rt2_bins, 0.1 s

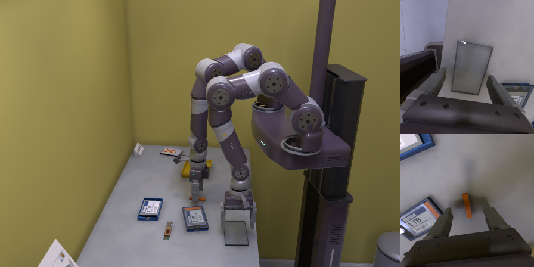R 363 -81 856, 0 0 -100, -34 -94 0, 70. L 252 157 860, 0 1 -100, 99 -15 0, 94. Base. Camera 570 1360 1736, -14 -91 -39, -99 15 1

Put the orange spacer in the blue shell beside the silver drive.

0 127 128 129 128 128 129 64 128 128 128 128 128 128 0 128 128 128
